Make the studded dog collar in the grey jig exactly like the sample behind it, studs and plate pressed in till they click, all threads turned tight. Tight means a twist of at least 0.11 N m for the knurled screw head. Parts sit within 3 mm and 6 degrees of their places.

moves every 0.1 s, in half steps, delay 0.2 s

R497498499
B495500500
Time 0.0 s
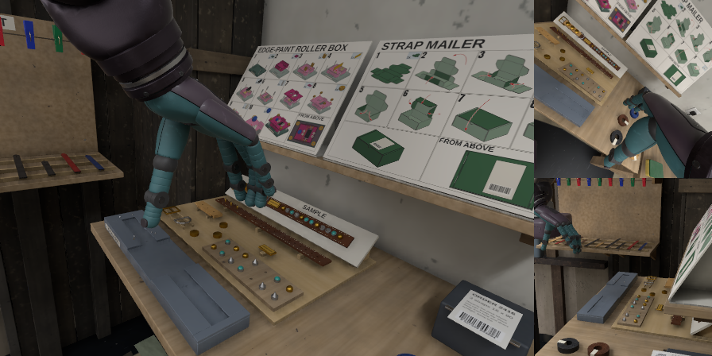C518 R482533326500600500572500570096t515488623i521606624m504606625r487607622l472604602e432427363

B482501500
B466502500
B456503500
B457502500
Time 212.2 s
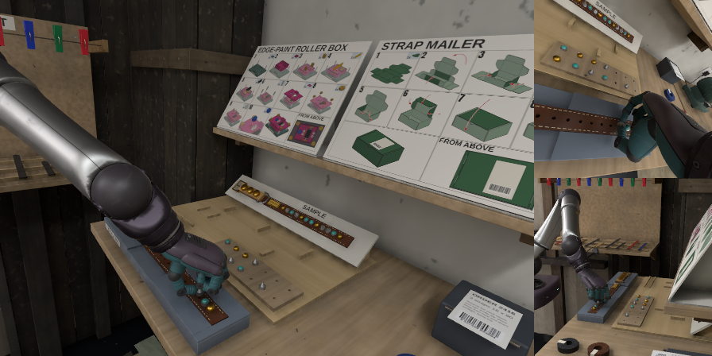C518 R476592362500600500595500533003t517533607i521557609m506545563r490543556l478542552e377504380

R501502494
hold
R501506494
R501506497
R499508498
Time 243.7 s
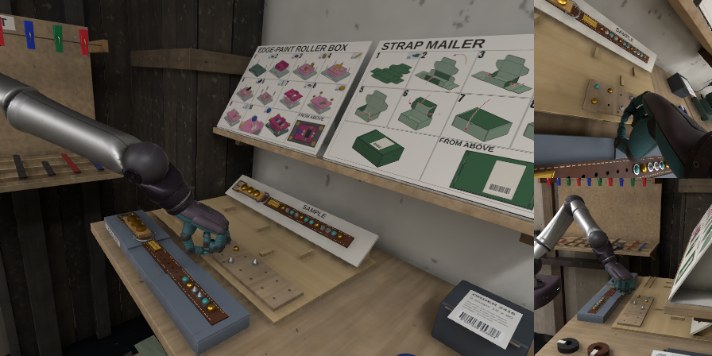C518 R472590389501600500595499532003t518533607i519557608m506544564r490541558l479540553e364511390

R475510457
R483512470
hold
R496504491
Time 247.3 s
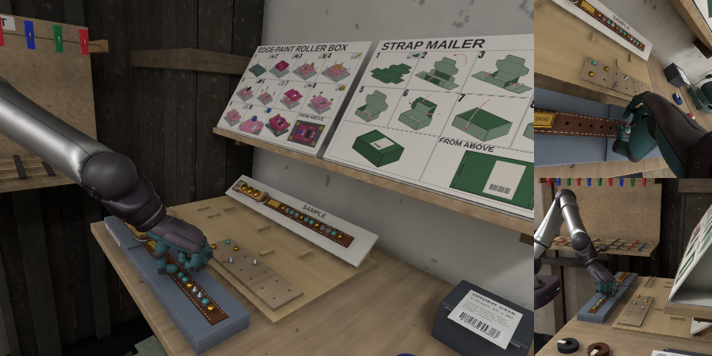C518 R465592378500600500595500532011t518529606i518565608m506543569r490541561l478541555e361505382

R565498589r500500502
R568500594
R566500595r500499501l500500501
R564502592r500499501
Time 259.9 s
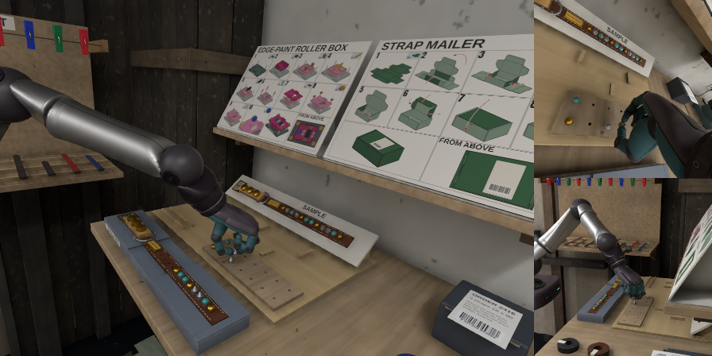C518 R486590392501600500594499533002t518533607i518557608m507544565r490541558l478541553e379516393

R390502462m500501498r499501498l500500499
R409502470t501507497i502493496l500500499
R430506476t501507496i502492495r500501499
R453508483t501508496i502491495
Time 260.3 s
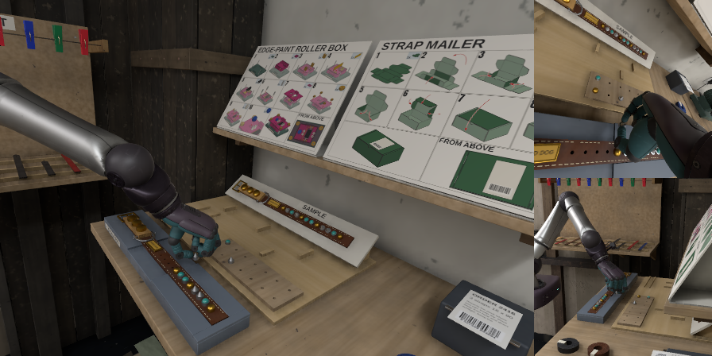C518 R466590386501600500594499533003t518533607i518557608m507545563r490542557l478541552e361508386

R470512486t501507496i501493496e479492485
R483510492t500504497i500495497e491494489
Rt500503498i499496498
Rm500500501
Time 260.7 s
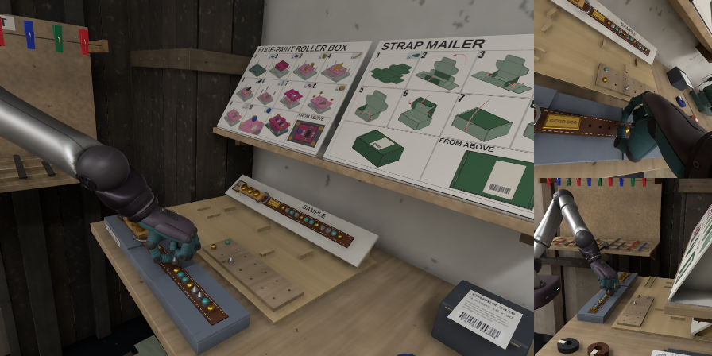C518 R458592383500600500594500533003t518533607i520557608m507545563r490543556l478541551e353506382

Rr500500501
Rl501500501
R501498497
hold
R501500497
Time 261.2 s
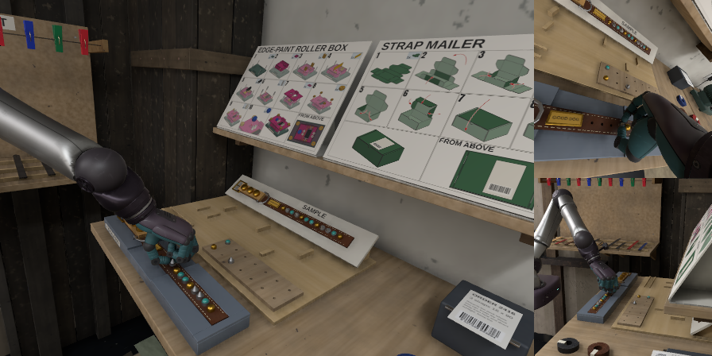C518 R457593383500600500594500533003t518533607i518557608m507545564r490543557l478541552e353505381

R499504498
R499506498
R499508498
R501508497
R501506497
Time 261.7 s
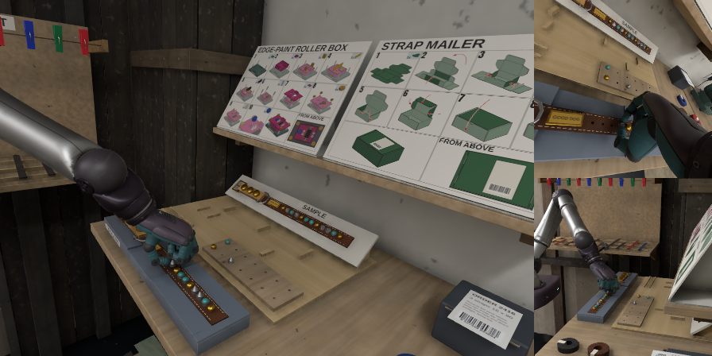C518 R457593383500600500594500533003t518533607i518557608m507545564r490543557l479541552e353505381

R501504497
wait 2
R501504497t500505497i501493496m500499501r500499500
R499506498t501511494i502488493r500499501
R498510497t502518490i504483488
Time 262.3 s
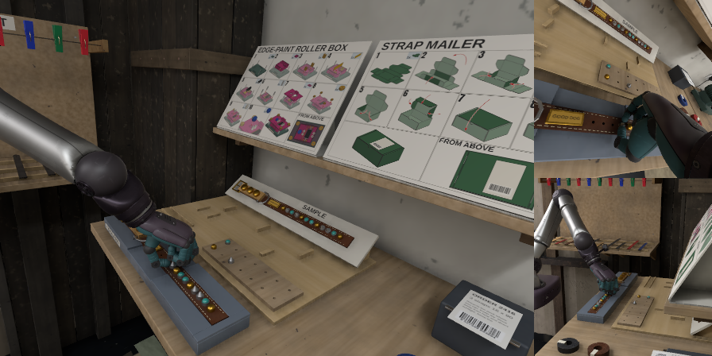C518 R458594383500600500594500533003t518533607i518557608m507545564r490543557l479541552e353505381

R498516497t503523486i505478484r500500499
R498522497t503525484i505477482m500501499l500500499
R497526495t503525483i506477482r500501498
Rm500501498
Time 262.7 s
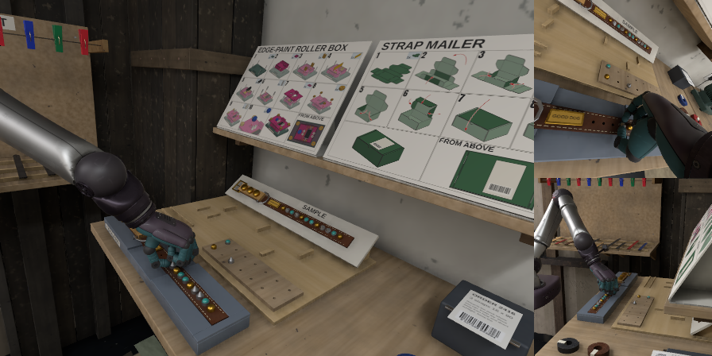C518 R458594383501600500594499533003t518533606i518557608m507544565r490542558l479541552e354505381

R496524498i505477483
hold
hold
R499512498t501513493i502486493
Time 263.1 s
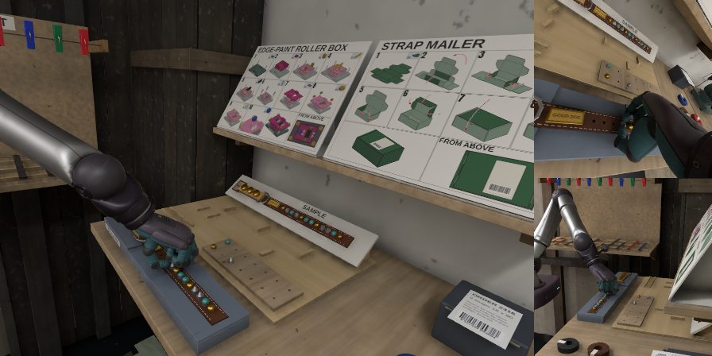C518 R457595383501600500595499533003t518534605i519558607m507545563r490543556l478541551e354505381

R502500499t500499500i500499500
R501498502t499497500i499501500
R501494502t499495500i497504500
R502484503i499505500
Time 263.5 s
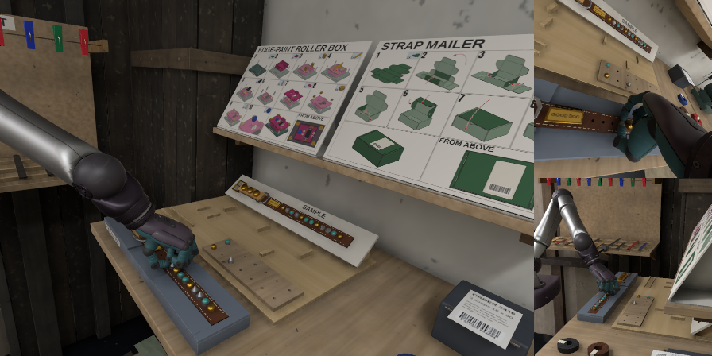C518 R457595383500600500595500533003t518533605i521558607m507545563r490543556l478541551e354505381

R506476506i498505500m500499504r500499502l500499502
R516474521t500500501m500498507r500499504l500499503
R528478536m500498507e512516523
R545486559m499500506r500498507l501499505e527526538
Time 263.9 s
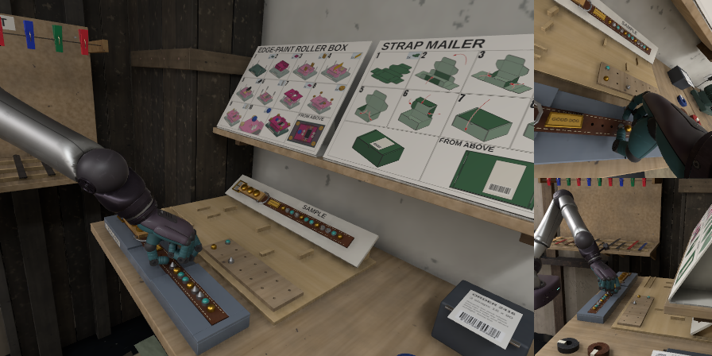C518 R458592384500600500594500533010t518529605i518564607m507545565r490542557l478541552e353506382

R557492577m499500505e539536549
R566498588l501499504e547544558
R567500592t499499500m500500502r500500502l500500502e551550557
R570500593e552552555
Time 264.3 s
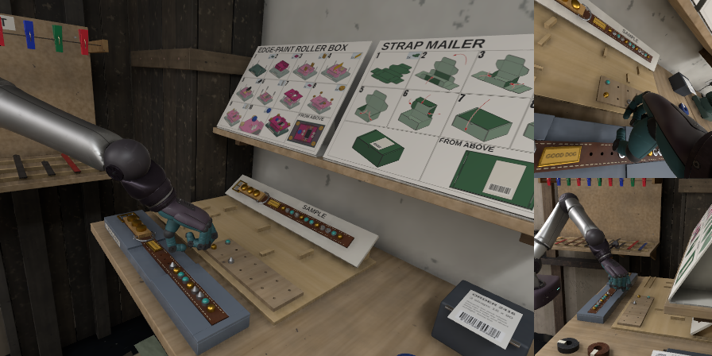C518 R466590394500600500594500533010t518529606i518565607m506543573r490540565l479539558e356510388

R566502591l500500501
R556506576
R541514557
R526520536
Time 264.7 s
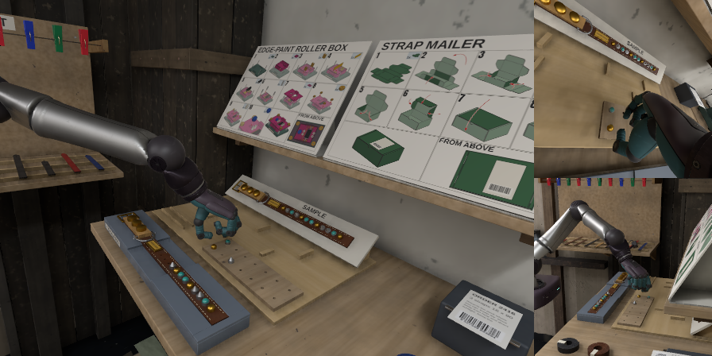C518 R477590410500600499594500533011t517528606i518565607m506543574r490540566l479539559e365518397

R514522517
R506518506
hold
hold
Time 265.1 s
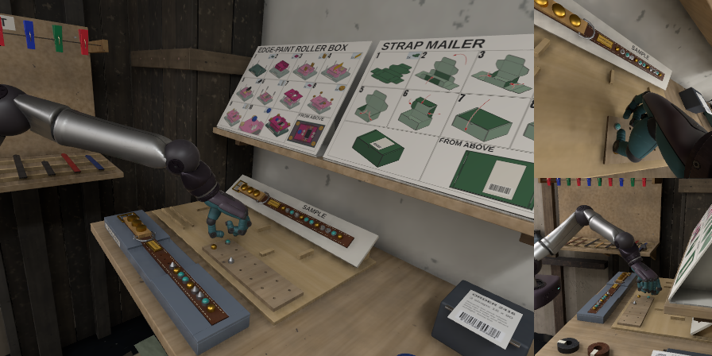C518 R481594416500600500594500533011t517528606i518565607m506543574r490540566l479539560e370524401

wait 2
R501506497
R501514497
R501518497
R499516498
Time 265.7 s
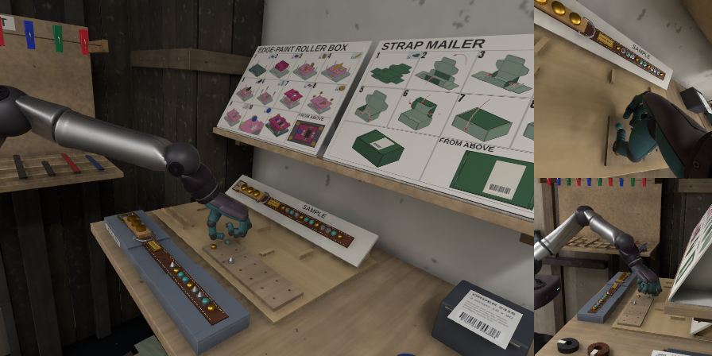C518 R482595416500600500594500533011t517528606i518565607m506543574r490540566l479539560e370525402

R499510498
hold
hold
Rt500505500i500496501
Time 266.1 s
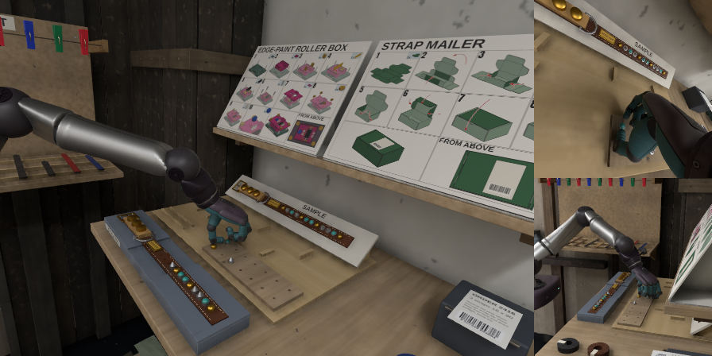C518 R482598417500600500594500533011t517528606i518565607m506543574r490540566l479539560e371525402

hold
Ri501495500
Ri501494500
Rt501502500i501494500
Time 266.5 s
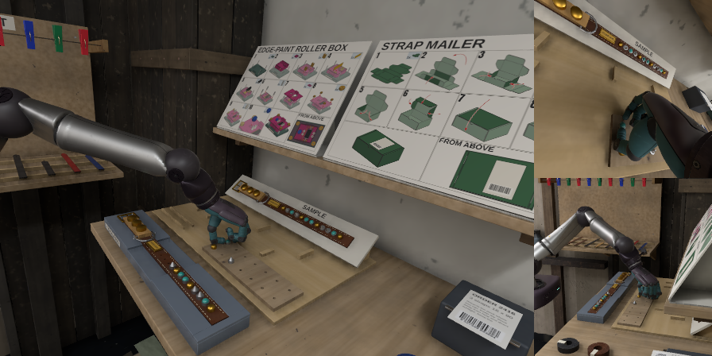C518 R482598417500600500594500533006t517532606i518562608m506543574r490540566l479539560e371525402

Rt500497500i500495500
Rt500501499i500498498r500500499l500500499
Rt500503498i500498497m500500498r500500498l500500498
R501498497t501506498i501497498m500500497r500500497l500500497
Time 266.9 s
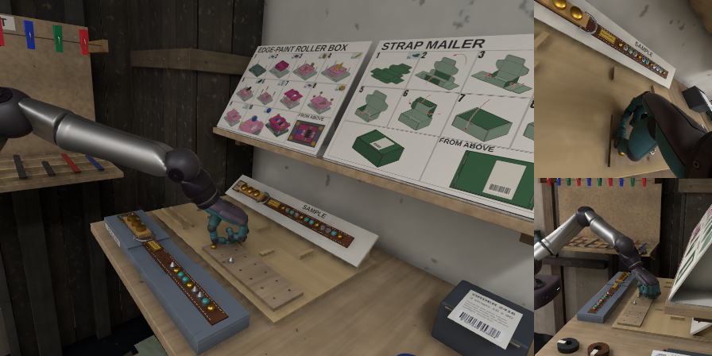C518 R482598417500600500594500533003t517532607i519557609m506543574r490540566l479539560e371525402

R501492497m500500497r500500497
R501486497i501494498m500500497r500500497l501501498
R498476497i500495498m500500497r500500497l501501498
R495470492t500504498m500500497r500500497l501501498
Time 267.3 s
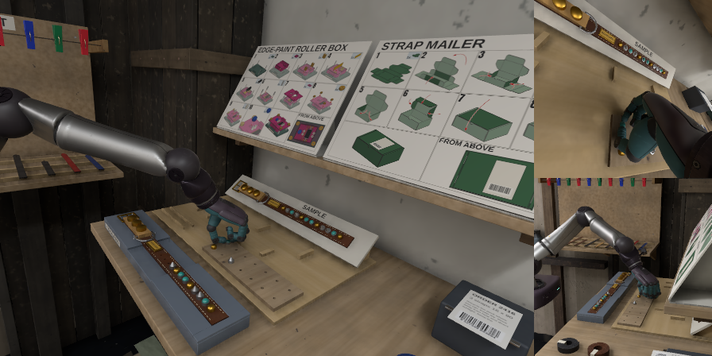C518 R482597417500600500594500533002t518533606i519557608m506543571r490540563l478539557e371525402

R483466480m500500497l500500498
R470468465m500500497r500501498l500500498
R450476442
R434488424i501495497m500501498l500501499e447448455
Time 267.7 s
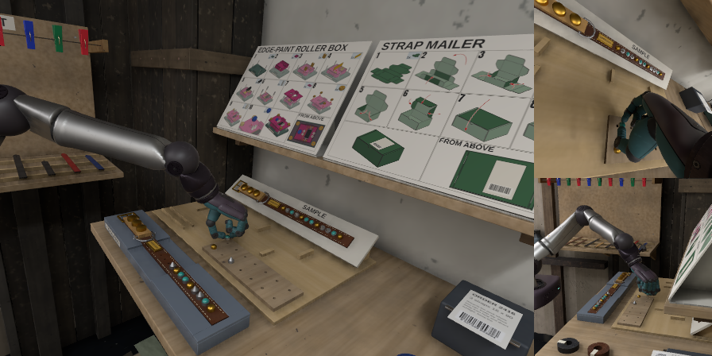C518 R481593416500600500594500533002t518533607i518557609m506544567r490540560l479540554e369524401

R424496411501502502500r499501499l500501499e441444445
R420498409
R422500412r500501499
R428502418t500506497i501494496m500500499r500501499l500500499
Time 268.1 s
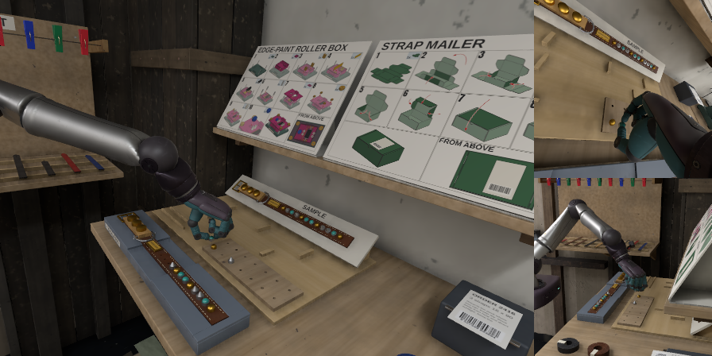C518 R471590405500600500595499533003t518533607i518557608m506544565r490541558l479541553e361516395

R441504431i501493496r500501498
R454506447t500507496i501492495
R470508465i501493496m500501499r500501499l500501499
R480510477t500504498i501495498e490486480
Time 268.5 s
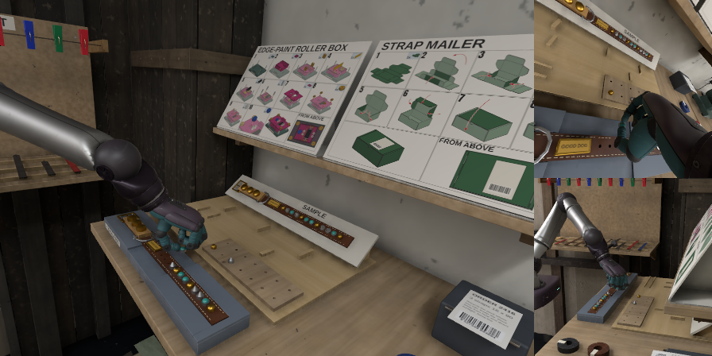C518 R459591392500600501595500532003t517533607i518557608m506544564r490542557l478541552e351509386

R490508485l501500500e499490487
Ri501495497m500499501r500500501e500494493
R500502496l501499501
hold
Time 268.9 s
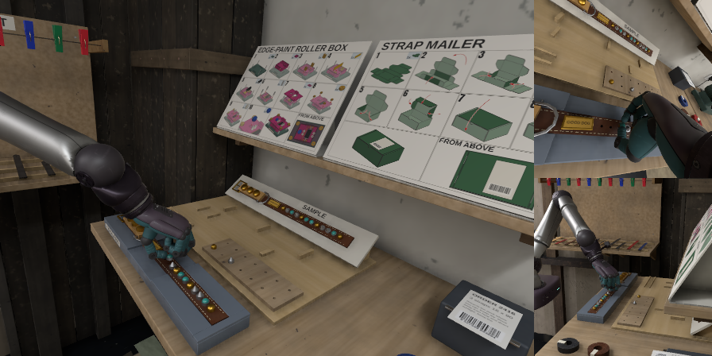C518 R455592387500600500595500532003t517533607i518557609m506545563r490543556l478542551e349507382

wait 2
R499500498
R499502498
R499506498
R501508497
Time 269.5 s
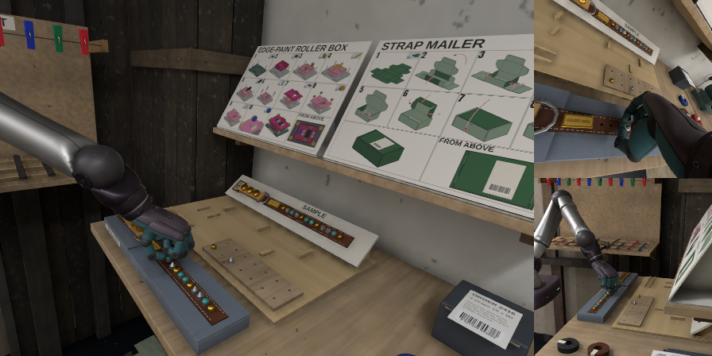C518 R455593387500600500595500532003t517533607i518557608m506544564r490543557l479541552e349507382

R501508497
R501508497
hold
hold
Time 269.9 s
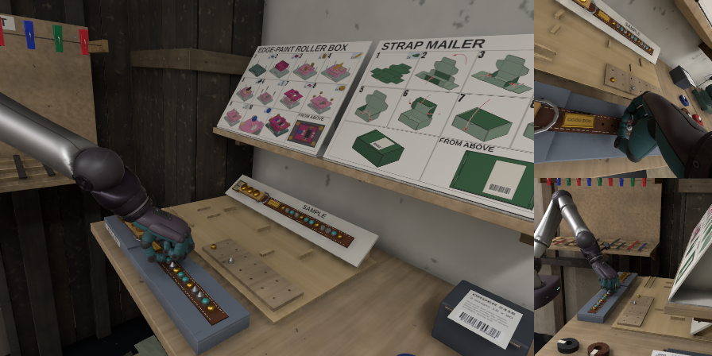C518 R454594387500600500595500532003t517533607i518557608m506544564r490543557l479541552e349507382

Ri501494497
Rt500505497
Rt500506497i501493496m500501499r500500499l500501499
Rt500507496i501492495
Rt501514492i503486491m500500501r499500500l500500501
R501504497t503522486i505479485
R499508498t503525483i506476482m500500501
R498514497t503526482i506476481m500500499r500500499l500500499
R498520497
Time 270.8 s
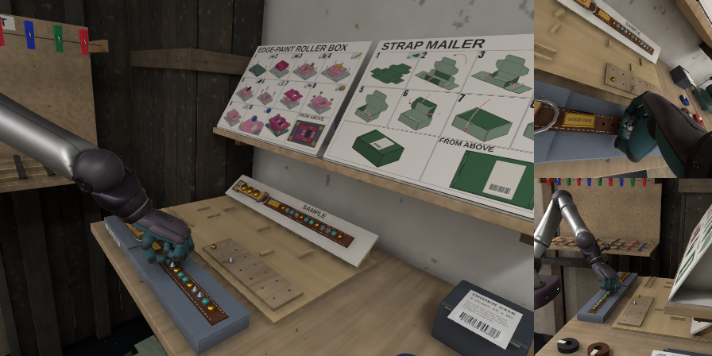C518 R454594387500600500595500532003t517533606i518557608m506545564r490543557l478542552e350506382

R498526497i506475481
R498528497t504525483
hold
hold
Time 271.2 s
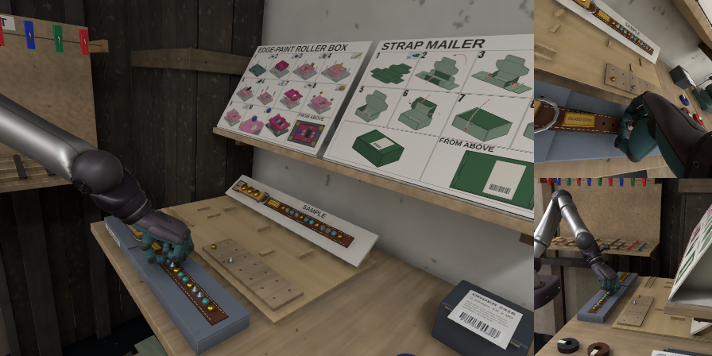C518 R454595387500600501595499532003t517534606i518558608m506545563r490543556l478542551e350506382

hold
R500512500t502520489i504480488
R500502500t500507497i501492497
R501498502t500499500i500501500
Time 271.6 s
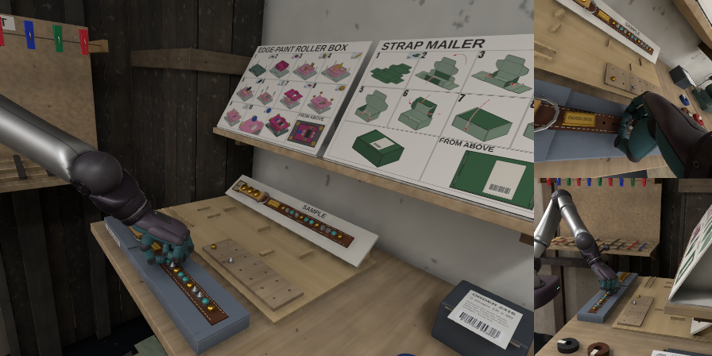C518 R454595387501600501595499532003t518534605i518558607m506545563r490543556l478542551e350506382

R503496501t500496501i500503500
R506486501t500494501i499505500
R512476500t500494500i499506500m500499505r500499502l501498502
R528474506t500499500m500500506r500498506l501498505
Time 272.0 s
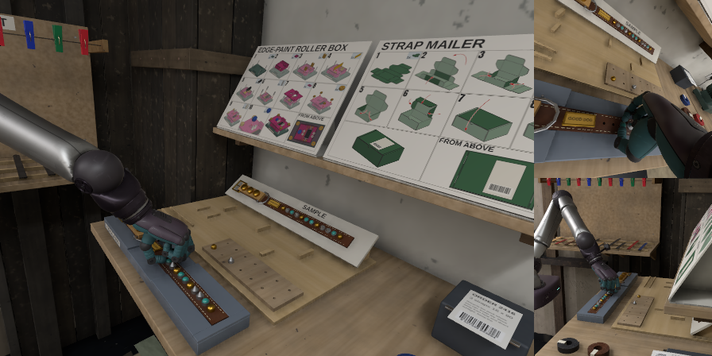C518 R454595387500600500595500532004t517532606i518559608m506545563r490543556l478542551e350507382

R548478512m500500506r500500505l500500504e539502513
R575486520m500500506r500500503l500500503
R598492527r500500502
R613498532r500500502l500500502
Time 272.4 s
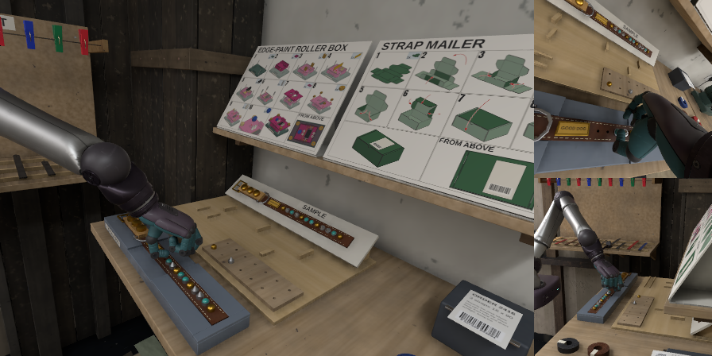C518 R458591388500600500595500532011t517528607i518565608m506544569r490541561l478540555e352508384

R614502533m500500501r500500502
R597508528m500500501r500500502l501500502
R572514520l501500501
R545520511r500500501l501500501
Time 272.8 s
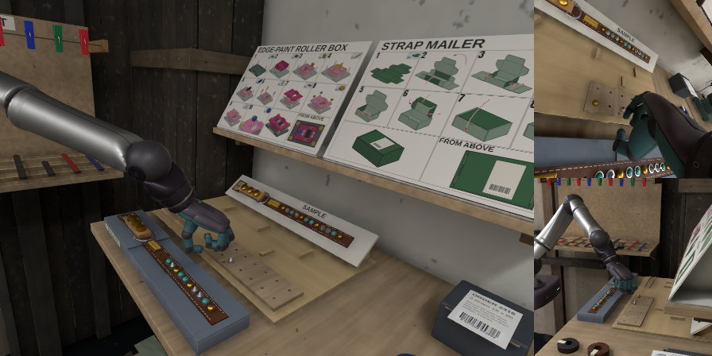C518 R476590393499600500595501532011t517529607i517565608m506544573r490541563l478540557e367512391

R525522505r500499501l500499501
R511518502
Rr500499501
hold
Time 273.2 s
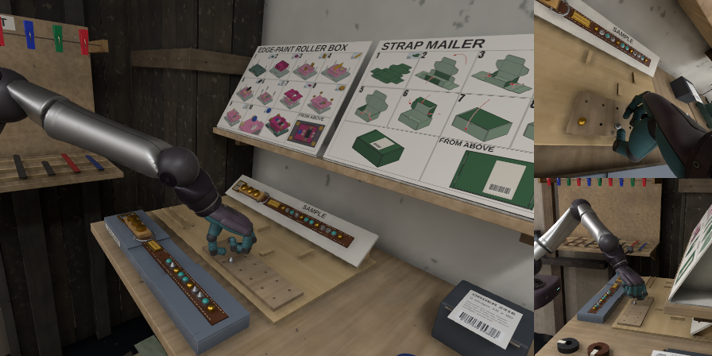C518 R485593396499600500595501532011t517529607i517565608m506544574r490541565l479540559e377516394

hold
hold
R500508496
R500514496
R500518496
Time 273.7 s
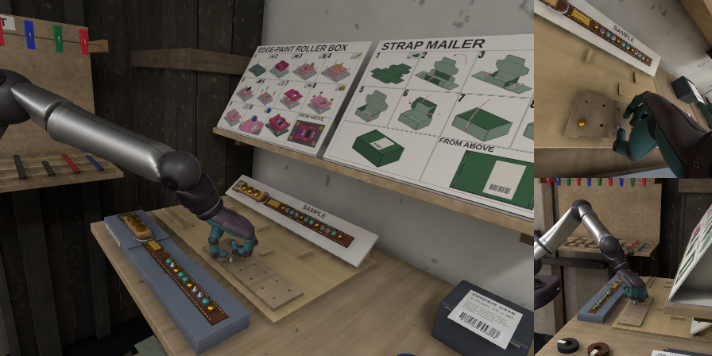C518 R486595397500600500595500532011t517529607i517565608m506544574r490540566l478539559e377517394

R499516498
R499510498499498498500
hold
hold
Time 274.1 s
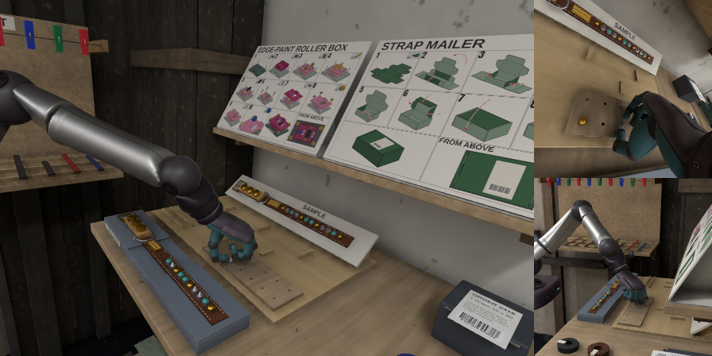C518 R486597396500600500595500532011t517529607i517565608m506544574r490540566l478539559e378517395

Rt500505500i501495500
hold
Ri500495500
Ri500495500
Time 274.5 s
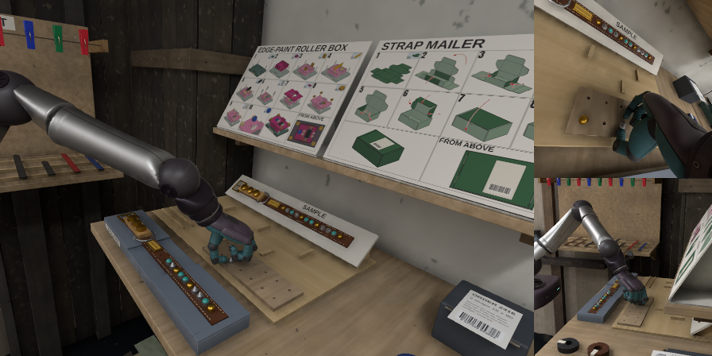C518 R486598396500600500594500533009t517530607i518564608m506544574r490540566l478539559e378517395

Rt500497499i500495500
Rt500498500i500499500
Rt500502498i500498498m500500499r500500499
Rt501504498i501498498m500500497r500500498l501501498
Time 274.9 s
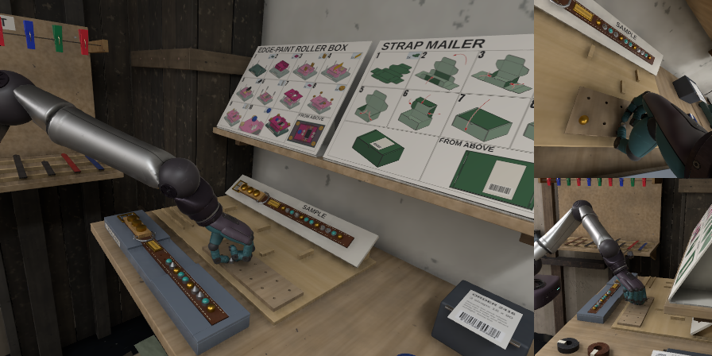C518 R486598396500600500594500533004t517532607i518558608m506544574r490540566l478539559e378517395

R499498498t501504498i501497498r500500497
R499492498t500504499i501496498m500500497r500500497l501500497
R499484498i501495498m500500497r500500497l500500498
R498474497t500505498i501494498m500500497r500500497l500500498
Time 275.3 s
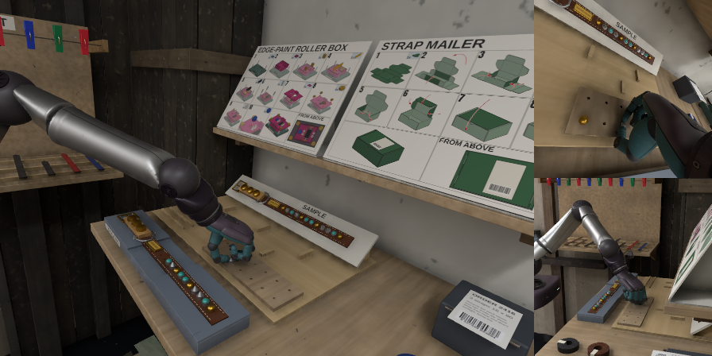C518 R486598396500600500594500533003t518533606i519558607m506544572r490540564l479540558e378517395

R491468497t500504498m500500497r500500497l500501498
R471466492t500503498i500496498m500500497l501501498
R446470487m500500497r500501498l500501498e448470479
R414478482m500501498l500501498e422462467
